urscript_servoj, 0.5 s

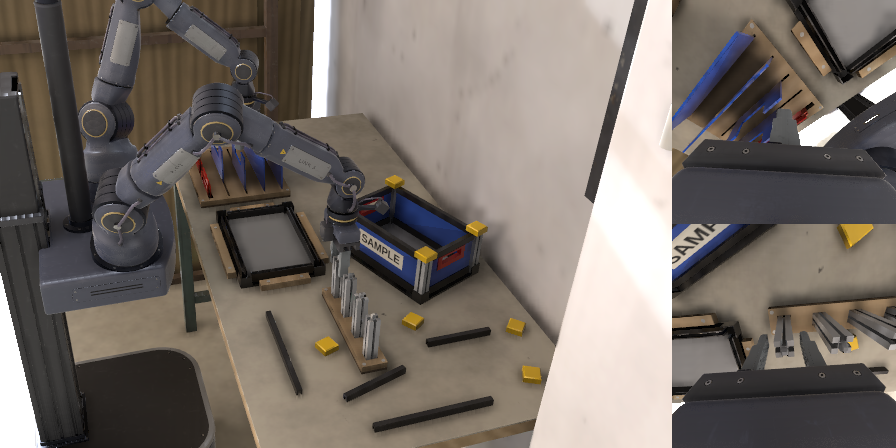R joints 16 34 4 88 -26 57 1, 502 -342 84, -1 0 -100, -1 -100 0, 45. L joints -30 23 -23 110 -14 57 -30, 395 177 137, -8 3 -100, -74 -68 4, 0. Torso joints 503. Base. Camera 6 -1636 1086, 29 79 -54, 95 -32 4
servoj([0.2862, 0.5913, 0.0699, 1.5293, -0.4554, 0.9965, 0.0242]) # right
rq_move(152) # right
servoj([-0.5292, 0.3989, -0.4007, 1.9216, -0.2508, 0.9982, -0.5166]) # left
rq_move(255) # left
set_torso([0.503])
set_base([0.000, 0.000, 0.0000])

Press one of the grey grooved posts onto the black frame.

servoj([0.3234, 0.6700, 0.0761, 1.5616, -0.5044, 0.8806, 0.0591]) # right
servoj([-0.3677, 0.3547, -0.3551, 1.8620, -0.2970, 1.0174, -0.9871]) # left
rq_move(254) # left
